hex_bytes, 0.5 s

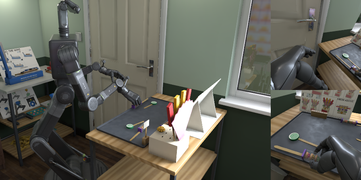R 29 755 1739, 30 86 43, 82 0 -57, 13, tips 15 26 124, 15 64 126, 6 43 71, -10 40 63, -21 39 57. L -122 649 1943, 53 70 -47, -73 10 -67, 96, tips 15 12 123, 21 -106 124, 4 -106 125, -13 -107 122, -28 -104 102. Base. Camera 789, 1 35 94, 100 -2 0

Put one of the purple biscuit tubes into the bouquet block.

90A7FF63C800800800FFF800800800800800800800800800800800800800800800800800800800800800000800800800800800800800800800800800800800800800800800800
